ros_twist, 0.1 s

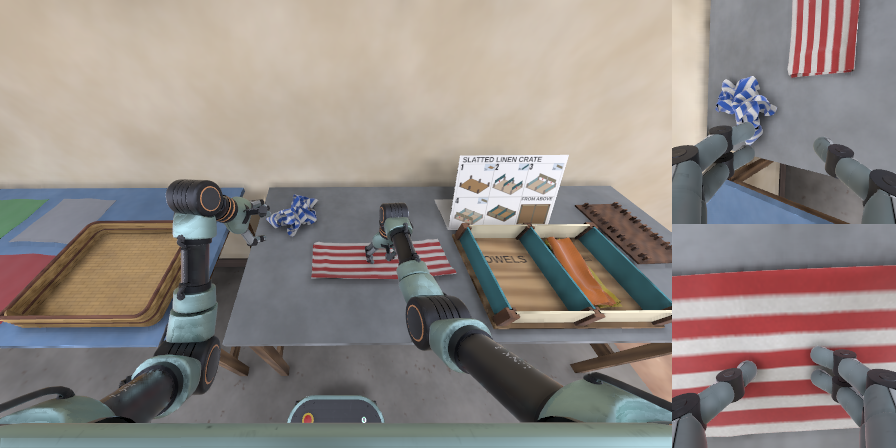R 596 -167 18, 0 2 -100, -3 100 2, 48, tips 0 -33 145, 12 32 146, -12 32 146. L 561 211 242, 46 -24 -86, -88 0 -47, 52, tips 0 35 145, 12 -34 146, -12 -34 147. Base. Head 0 48. Camera 131 0 728, 67 0 -74, 0 -100 0

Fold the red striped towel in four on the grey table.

right_twist: {linear: {x: 0.000, y: 0.000, z: 0.000}, angular: {x: 0.00, y: 0.00, z: 0.00}}
right_gripper: {position: 0.038}
right_thumb: {thumb_x: 0.000, thumb_y: 0.084, thumb_z: -0.001}
right_index: {index_x: 0.000, index_y: -0.078, index_z: 0.001}
right_middle: {middle_x: 0.000, middle_y: -0.081, middle_z: 0.000}
left_twist: {linear: {x: 0.000, y: 0.000, z: 0.000}, angular: {x: 0.00, y: 0.00, z: 0.00}}
left_gripper: {position: 0.053}
left_thumb: {thumb_x: 0.000, thumb_y: 0.000, thumb_z: 0.000}
left_index: {index_x: 0.000, index_y: 0.000, index_z: 0.000}
left_middle: {middle_x: 0.000, middle_y: 0.000, middle_z: 0.000}
cmd_vel: {linear: {x: 0.000, y: 0.000}, angular: {z: 0.00}}
head: {pan: 0.00, tilt: 0.00}
